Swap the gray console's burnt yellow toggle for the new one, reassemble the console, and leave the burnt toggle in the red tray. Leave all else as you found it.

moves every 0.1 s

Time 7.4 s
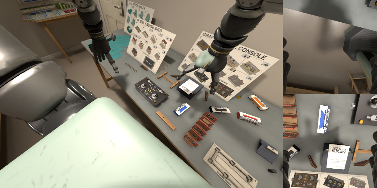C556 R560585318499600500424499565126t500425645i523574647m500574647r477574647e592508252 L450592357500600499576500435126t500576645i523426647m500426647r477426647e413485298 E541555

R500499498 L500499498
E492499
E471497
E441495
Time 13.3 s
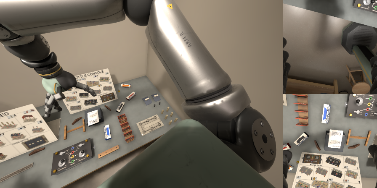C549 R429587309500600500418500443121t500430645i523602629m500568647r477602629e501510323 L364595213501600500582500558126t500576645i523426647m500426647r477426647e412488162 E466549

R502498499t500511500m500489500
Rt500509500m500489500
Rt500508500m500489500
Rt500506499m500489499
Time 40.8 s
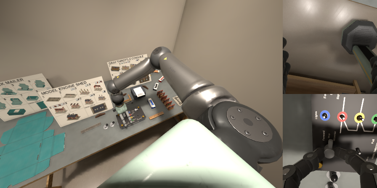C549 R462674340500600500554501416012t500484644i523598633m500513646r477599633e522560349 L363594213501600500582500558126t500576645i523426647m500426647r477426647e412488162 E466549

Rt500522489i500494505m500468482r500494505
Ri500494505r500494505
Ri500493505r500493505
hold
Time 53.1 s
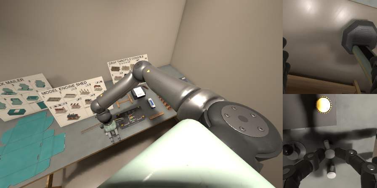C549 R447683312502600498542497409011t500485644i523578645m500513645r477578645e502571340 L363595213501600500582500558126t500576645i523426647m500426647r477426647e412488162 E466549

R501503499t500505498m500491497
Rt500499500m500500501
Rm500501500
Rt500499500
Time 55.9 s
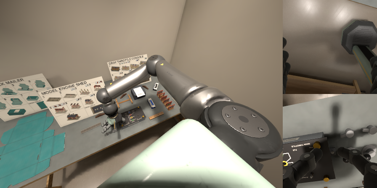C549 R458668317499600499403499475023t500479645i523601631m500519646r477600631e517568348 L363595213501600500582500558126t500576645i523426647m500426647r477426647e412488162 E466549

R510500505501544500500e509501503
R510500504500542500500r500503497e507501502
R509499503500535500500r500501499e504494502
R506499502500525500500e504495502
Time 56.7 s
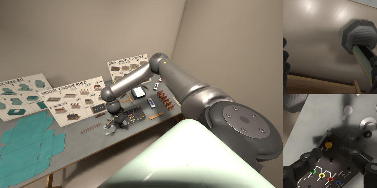C549 R462668319500600500411500546023t500478645i523601631m500519646r477603629e521566349 L363595213501600500582500558126t500576645i523426647m500426647r477426647e412488162 E466549

R505515500t500503499i500501499m500497499r500499501
R505516500t500507498i500499500m500490497r500496504
R503513500t500501500i500502498m500499500r500499500
R501507500t500505499i500502499m500494499r500498501
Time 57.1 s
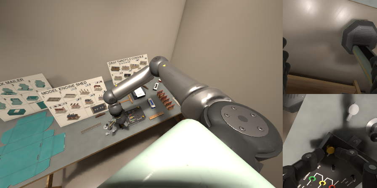C549 R463674320501600500411501546015t500482644i523599633m500514645r477601630e521570348 L363595213501600500582500558126t500576645i523426647m500426647r477426647e412488162 E466549

R501502499t500498501i500503498m500504502r500502498
Ri500504496m500504502
Rt500499501i500502498m500503501
Rt500504500
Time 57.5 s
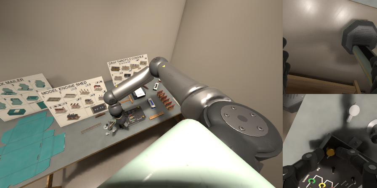C549 R463675320500600500411500546017t500482645i523600631m500517646r477603629e521571348 L363595213501600500582500558126t500576645i523426647m500426647r477426647e412488162 E466549

hold
Rt500505500
Rt500504500i500503497
Rt500504500
Rt500502499i500503498m500496499r500499501
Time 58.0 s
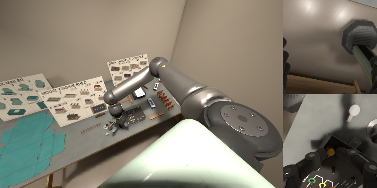C549 R463675320500600500411500546013t500486645i523599632m500517646r477603629e521571348 L363595213501600500582500558126t500576645i523426647m500426647r477426647e412488162 E466549

Rt500506497i500500499m500488496r500495504
Rt500510495i500497503m500482493r500494505
Rt500511495i500494505m500483493r500494505
Rt500512495i500494505m500483493r500494505
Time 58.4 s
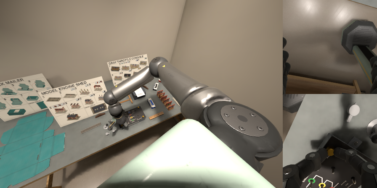C549 R463675320500600500411500546008t500487644i523598633m500513646r477598633e521571348 L363595213501600500582500558126t500576645i523426647m500426647r477426647e412488162 E466549

Ri500494505m500484493r500494505
Ri500493505r500493505
Ri500493504r500493504
Ri500496503r500493504
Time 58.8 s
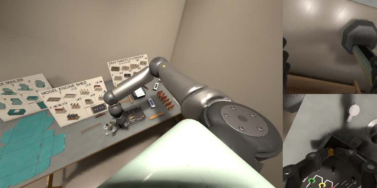C549 R463675320500600500411500546008t500488644i523591638m500513646r477591638e521571348 L363595213501600500582500558126t500576645i523426647m500426647r477426647e412488162 E466549

R501500500500497500500i500496502r500493504
R501500500500476500500i500495503r500493504
R501499500500453500500i500498501r500493504e494487500
R501499500500444500500i500497501
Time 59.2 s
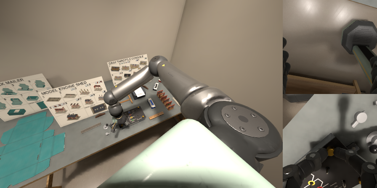C549 R463675320500600500401500511008t500488644i523585642m500513645r477582643e520568348 L363595213501600500582500558126t500576645i523426647m500426647r477426647e412488162 E466549

R501500500500442500500
R501499500500441499500i500497501r500498501e492484499
R501499500500441499500i500496502
R501499500500441499500i500495502
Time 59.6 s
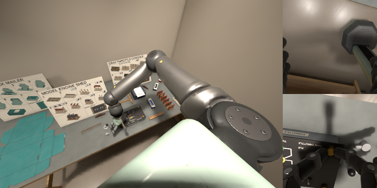C549 R463675320500600500428500430008t500488644i523582643m500513645r477579645e517562348 L363595213501600500582500558126t500576645i523426647m500426647r477426647e412488162 E466549

R501499500499442499500e490485497
R501500500499442499500
R501499500500441500500
R502499500500442500500
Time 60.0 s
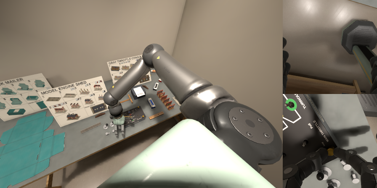C549 R463675320500600500497500400008t500488644i523578645m500513645r477579645e513555346 L363594213501600500582500558126t500576645i523426647m500426647r477426647e412488162 E466549

R502500500500441499500e495494498
R502500500500442499500e497498499
R502500500500442499500e499498500
R502500500500442499500e500504500
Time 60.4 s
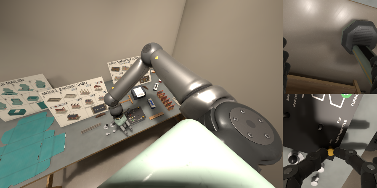C549 R463676320500600500576500435007t500488644i523578645m500513646r477579645e511554346 L363595213501600500582499558126t500576645i523426647m500426647r477426647e412488162 E466549

R502500501500445499500t500508497m500488495r500499500
R503500501500466500500t500503499m500496499e502501501
R503500501500491500500t500499500m500501500r500501500e505509502
R502500500500523500500r500501500
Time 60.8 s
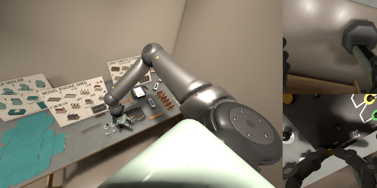C549 R463675320500600500600500491009t500487645i523578645m500514646r477578645e513555346 L363595213501600500582500558126t500576645i523426647m500426647r477426647e412488162 E466549

R502500500500548501500m500501500
R502500500500558501500t500500499m500501500
R502500499500559501500m500501500
R502499499500558500500
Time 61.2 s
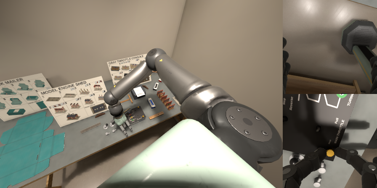C549 R463675320500600500563500422012t500485644i523578645m500515646r477579645e517562348 L363594213501600500582500558126t500576645i523426647m500426647r477426647e412488162 E466549

R501499499500558500500
R501500499501559501500m500499500e505513500
R501500499501558501500
R501500499500558501500e503506500
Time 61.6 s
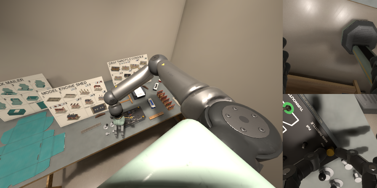C549 R463675320500600500480500402012t500485644i523578645m500515646r477579645e520569348 L363595213501600500582500558126t500576645i523426647m500426647r477426647e412488162 E466549

R502500499500558501500
R501499499500558501500
R501499499500558500500t500498501i500525484m500500501r500523484
R501499500500559500500m500497501e502509499
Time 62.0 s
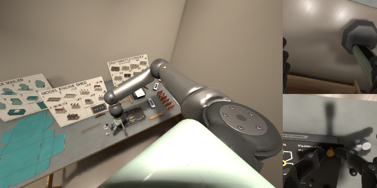C549 R463675320500600500411500453013t500485644i523582643m500515646r477583643e523574348 L363595213501600500582500558126t500576645i523426647m500426647r477426647e412488162 E466549

R501500500501554501500e498498500
R501500500501534501500m500498500
R502500500500508500500t500504498i500501499m500494497r500502499
R502500500500477500500t500509497i500495504m500487494r500497503
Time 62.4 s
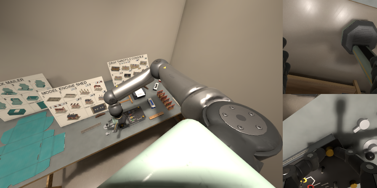C549 R463675320500600500400500503012t500484645i523602630m500513647r477602630e523573348 L363595213501600500582500558126t500576645i523426647m500426647r477426647e412488162 E466549

R502500501500453499500t500513495i500494505m500482491r500494505e493488500
R502499500500443499500t500511496i500494505r500494505
R502499500500442499500i500494505m500482492r500494505
R501499501499442500500i500493505r500494505
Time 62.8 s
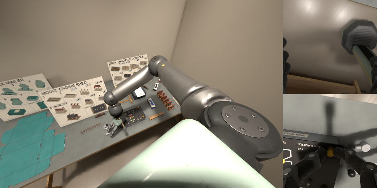C549 R463676320500600500427501431008t500487644i523595635m500512646r477596634e520569348 L363595213501600500582500558126t500576645i523426647m500426647r477426647e412488162 E466549

R501499501499441500500i500493504r500493505
R501499500500441500500i500493504r500494504
R501499500500442499500i500493504
R501499501500442499500i500493504r500496503
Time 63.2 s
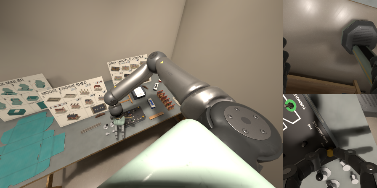C549 R463676320500600500509500400008t500487644i523587640m500512646r477589640e517564348 L363595213501600500582500558126t500576645i523426647m500426647r477426647e412488162 E466549

R501499501500442500500i500493504r500495503e490485497
R501499500500442500500i500493503r500496502
R501499500500442499500i500495503r500500499
R501499500500442499500r500499500
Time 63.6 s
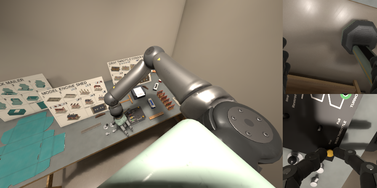C549 R463676320500600500583500443008t500487644i523579644m500512646r477585642e514557347 L363595213501600500582500558126t500576645i523426647m500426647r477426647e412488162 E466549

R501499501500446499500r500496502e489485495
R501499500500466500500r500494503
hold
Rt500508497m500485494r500496502
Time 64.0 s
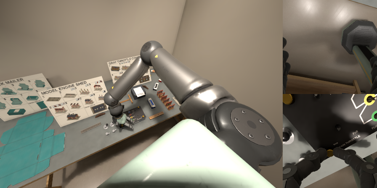C549 R463675320500600500600500492008t500487644i523578645m500512646r477581644e511553346 L363594213501600500582500558126t500576645i523426647m500426647r477426647e412488162 E466549

R502499500500500500500t500504499m500491497r500496501
Rt500503499m500493498r500498501
Rt500503499m500494498r500500499
R501499499t500501499m500498499r500502499
R501499498500504500500m500500499e504510502
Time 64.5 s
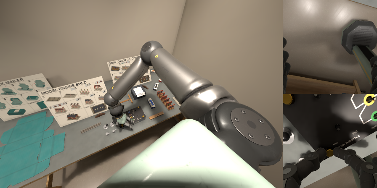C549 R463675320500600500600500492010t500485645i523578645m500513646r477578645e511553345 L363594213501600500582500558126t500576645i523426647m500426647r477426647e412488162 E466549

R501500498500524500500t500500499r500501500e509518505
R501500499500547501500t500499500m500500499
R501500499500557501500m500501500
R501500499500558501500t500499500
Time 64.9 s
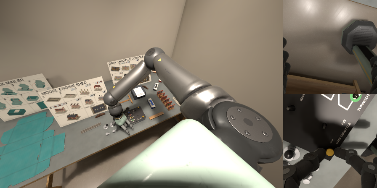C549 R463675319500600500579500439012t500485644i523578645m500514646r477579644e515561347 L363595213501600500582500558126t500576645i523426647m500426647r477426647e412488162 E466549

R501499500500558501500t500499500e508514502
R501500500500558501500t500499500
R501500500500558501500
R501499500501558500500i500502499r500502499e504512500
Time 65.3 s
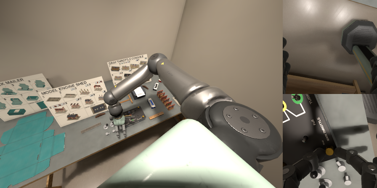C549 R463675319500600500513500401014t500484644i523578645m500515646r477579644e520567348 L363595213501600500582500558126t500576645i523426647m500426647r477426647e412488162 E466549

R502499500500557500500i500506497m500501500r500506497e502505500
R501500500500557501500i500507496r500507497
R502500500501559501500t500499500i500513492r500512493e505510500
R502499500501558501500t500500501i500520486m500499501r500519487
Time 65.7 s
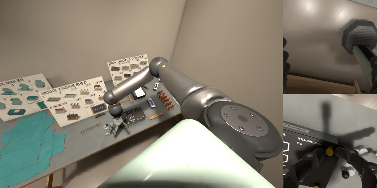C549 R463675320500600500424500435015t500483644i523585642m500515646r477587641e521571348 L363595213501600500582500558126t500576645i523426647m500426647r477426647e412488162 E466549

R502499499500558501500t500504501m500496501
R502500500500554501500e501506499
R502500500500534500500t500505500m500494500e497496500
R502500500500508500500t500501499m500497499
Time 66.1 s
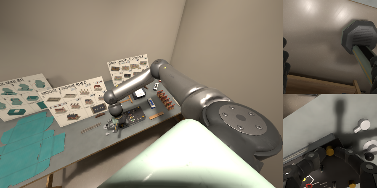C549 R463675320500600500400500502011t500485646i523602630m500514647r477602630e522573348 L363595213501600500582500558126t500576645i523426647m500426647r477426647e412488162 E466549

R501500500500477500500t500504498i500499501m500492497r500499500e494490500
R501500500500453500500t500507496i500494505m500487494r500496503
R501500500500442499500t500509496m500486494r500494505
R501499500500441499500i500494505r500494505
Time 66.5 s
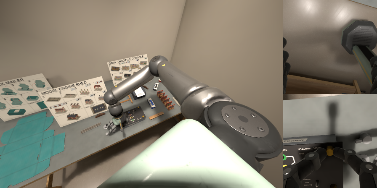C549 R463675320500600500415500448009t500486645i523598633m500512647r477599632e520569348 L363595213501600500582500558126t500576645i523426647m500426647r477426647e412488162 E466549

R501499500500442499500i500494505r500494505
R501499500500442499500i500493505r500494505
R501499500499441500500i500493505r500493505
R501499500499441500500
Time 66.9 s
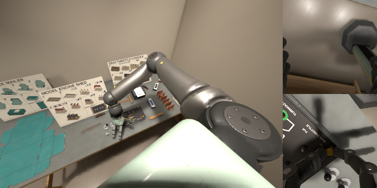C549 R463675320500600500486500401009t500486644i523591639m500512647r477592638e518564348 L363595213501600500582500558126t500576645i523426647m500426647r477426647e412488162 E466549

R501499500500442499500i500494503
R501499500500442499500r500496502e488484496
R501499500500441500500i500496502r500496502
R501499500500442500500i500494503r500496502
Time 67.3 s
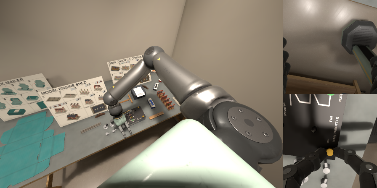C549 R463675319500600500568500427009t500486644i523585642m500512647r477586641e514557347 L363594213501600500582500558126t500576645i523426647m500426647r477426647e412488162 E466549

R501499500500442500500i500494503r500495503e489485495
R502499500500446499500t500506498i500496502m500490496r500497502e493489497
R502499500500465499500t500502500i500502499m500496499r500500499
R501499500500492500500t500499500i500504498m500501500r500503498e506509503
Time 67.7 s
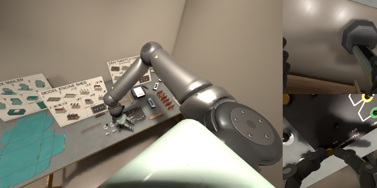C549 R463675319501600500600500491009t500486645i523580644m500513647r477582643e511553345 L363594213501600500582500558126t500576645i523426647m500426647r477426647e412488162 E466549

R501499500500523501500i500504498r500503498
R502500500500547501500t500499499m500500499
R501500500500557501500t500499500m500500499
R501500499500558501500t500497500m500502500
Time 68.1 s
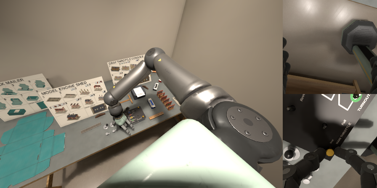C549 R463675319500600500579500439012t500485644i523584642m500515647r477585642e516561347 L363595213501600500582500558126t500576645i523426647m500426647r477426647e412488162 E466549

R501499499500558500500m500502500
R501499499500559500500t500498500e506513501
R501500500501558501500i500507496r500507496
R502500501501557501500i500513492r500511493e504510500
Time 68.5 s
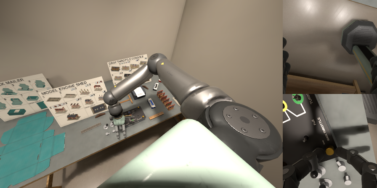C549 R463675320500600500513500401016t500482645i523584642m500516647r477585642e519568348 L363595213501600500582500558126t500576645i523426647m500426647r477426647e412488162 E466549

R502500500500558501500i500513491r500513491e503507500
R502499500500558501500i500510492r500510492
R502499500500559500500r500507494
R502499500500558500500t500501500i500507494m500498500r500505496e504512499
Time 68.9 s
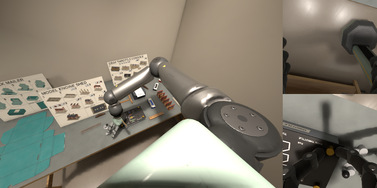C549 R463675320500600500432500427016t500482645i523595635m500516647r477598633e522572348 L363595213501600500582500558126t500576645i523426647m500426647r477426647e412488162 E466549

R502500499500558501500t500504500m500495500
R501500499501554501500e500501500
R502500500501534500500t500504500m500495500
R502499500500508500500t500499500m500498499
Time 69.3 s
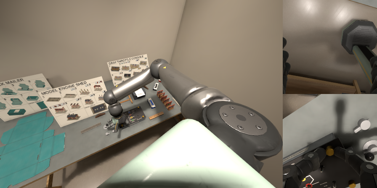C549 R463675320500600500400500499012t500485645i523601631m500514647r477603629e522573348 L363595213501600500582500558126t500576645i523426647m500426647r477426647e412488162 E466549

R502500500500478500500t500503499i500501499m500493497r500499501e496493500
R501500500500453500500t500506498i500498502m500489495r500496503
R501499500500443499500t500508497i500494505m500486494r500493506
R501499499499441499500i500492506r500493505
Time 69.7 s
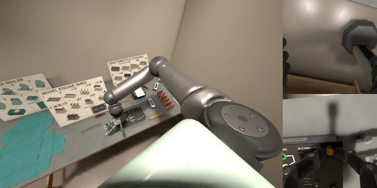C549 R463675320500600500415500448009t500486645i523599633m500513646r477599632e521570348 L363595213501600500582500558126t500576645i523426647m500426647r477426647e412488162 E466549

R501499499499442499500i500492506r500494505
R501499499500442500500t500507497i500493505r500494505
R502499499500442500500i500493504r500493504
R502499500500442499500i500494504r500494504
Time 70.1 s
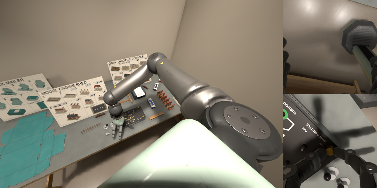C549 R463675320500600500487500401009t500486644i523590639m500513646r477591638e518565348 L363595213501600500582500558126t500576645i523426647m500426647r477426647e412488162 E466549

R502499500500442499500i500495503r500495503e491484498
R502499500500442499500i500495503r500493504
R502499500500442499500i500497502r500495503
R502499500499441500500e490484496
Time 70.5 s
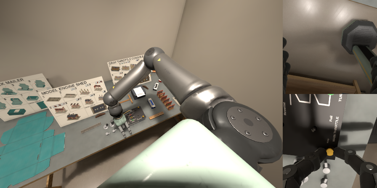C549 R463675319500600500560500420009t500486644i523584642m500513646r477585642e514559347 L363595213501600500582500558126t500576645i523426647m500426647r477426647e412488162 E466549

R502499501499442500500i500498501r500497501
R502499501500446500500i500500499e492490496
R502498501501466500500
R501499500500488500500i500499500r500496501
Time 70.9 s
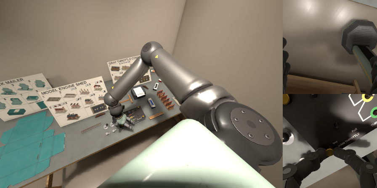C549 R463675319500600500599500488009t500486644i523582643m500512646r477581644e511553346 L363594213501600500582500558126t500576645i523426647m500426647r477426647e412488162 E466549

R501499500i500496502
hold
hold
hold
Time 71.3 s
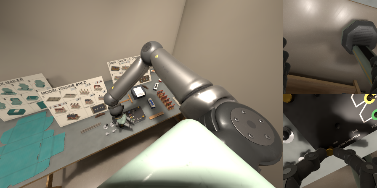C549 R463675319500600500600500493009t500486644i523579645m500512646r477577645e511553346 L363594213501600500582500558126t500576645i523426647m500426647r477426647e412488162 E466549

Rt500504499m500494498e502506501
R501499500500504500500t500499500i500501499m500499500e508512504
R501499500500524500500m500501500e512519505
R501499500500546501500t500499500
